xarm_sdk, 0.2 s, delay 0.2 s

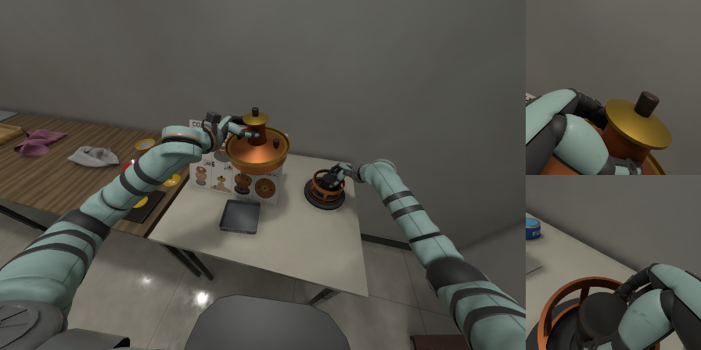R 609 -202 98, 0 47 -88, 100 -1 0, 35, tips 12 6 105, 12 71 106, 6 36 56. L 529 87 363, 34 -88 -34, -93 -36 0, 44, tips 13 -10 104, 16 -66 105, 4 -67 105. Base. Head 7 43. Camera 110 10 634, 67 9 -73, 12 -99 -1
right.set_servo_cartesian([609.3, -201.5, 97.6, -179.8, -28.0, 89.5])
right.set_gripper_position(369)
right.move_thumb(12.4, 6.1, 104.8)
right.move_index(12.4, 70.9, 105.7)
right.move_middle(5.5, 36.5, 56.3)
left.set_servo_cartesian([528.9, 87.0, 363.3, -179.5, -70.3, -69.6])
left.set_gripper_position(460)
left.move_thumb(13.1, -10.3, 104.5)
left.move_index(15.7, -66.3, 105.3)
left.move_middle(3.8, -66.7, 105.0)
base.move(0.0, 0.0, 0.0)
head.move(6.8, 43.4)

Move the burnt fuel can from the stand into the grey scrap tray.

right.set_servo_cartesian([602.8, -192.9, 147.7, -179.7, -28.1, 89.6])
right.set_gripper_position(215)
right.move_thumb(12.7, 10.3, 104.8)
right.move_index(12.8, 65.4, 105.7)
right.move_middle(5.5, 37.5, 54.6)
left.set_servo_cartesian([528.6, 87.3, 364.4, -179.5, -70.4, -69.6])
left.set_gripper_position(304)
left.move_thumb(17.7, -45.7, 94.3)
left.move_index(16.0, -43.3, 99.5)
left.move_middle(4.8, -53.9, 101.3)
base.move(0.0, -0.1, 0.0)
